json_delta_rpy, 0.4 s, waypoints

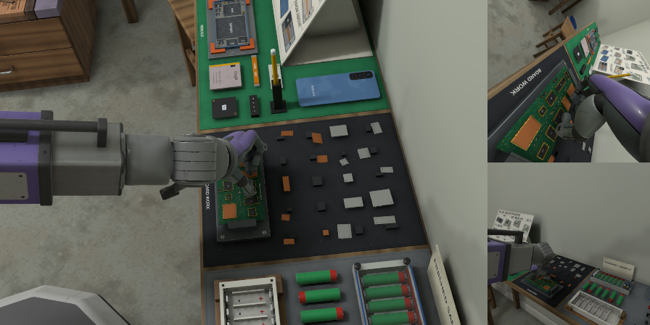R 668 -3 26, 42 -18 -89, 24 97 -8, 12, tips 18 26 104, 18 69 105, 6 36 86, -9 31 78, -18 32 70. Base. Camera 553 -608 908, 10 58 -81, 95 -30 -10

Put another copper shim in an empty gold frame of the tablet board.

{"arm": {"position": {"x": 0.7, "y": 6.0, "z": 0.0}, "rotation": {"roll": -0.1, "pitch": 0.0, "yaw": -0.1}, "thumb": {"thumb_x": 0.0, "thumb_y": -0.1, "thumb_z": -0.2}, "index": {"index_x": -0.1, "index_y": 0.0, "index_z": 0.0}, "middle": {"middle_x": -0.1, "middle_y": 0.2, "middle_z": 0.1}, "ring": {"ring_x": -0.1, "ring_y": -0.1, "ring_z": -1.1}, "little": {"little_x": 0.3, "little_y": 0.1, "little_z": 0.4}}, "base": {"forward": 0.2, "left": 0.0, "turn_left": 0.0}}
